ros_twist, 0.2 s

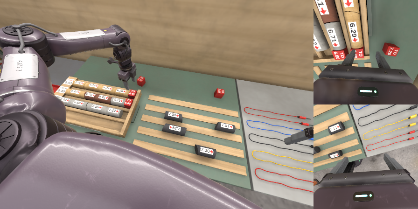R 408 -368 257, 0 0 -100, -1 -100 0, 110. L 505 395 102, 0 0 -100, 100 4 0, 63. Base. Head 26 57. Camera 118 31 653, 49 24 -84, 43 -90 0

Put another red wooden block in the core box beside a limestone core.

right_twist: {linear: {x: 0.000, y: 0.000, z: 0.000}, angular: {x: 0.00, y: 0.00, z: 0.00}}
right_gripper: {position: 0.110}
left_twist: {linear: {x: 0.241, y: -0.007, z: -0.013}, angular: {x: 0.01, y: -0.01, z: -0.24}}
left_gripper: {position: 0.063}
cmd_vel: {linear: {x: 0.000, y: 0.000}, angular: {z: 0.00}}
head: {pan: 0.00, tilt: 0.00}
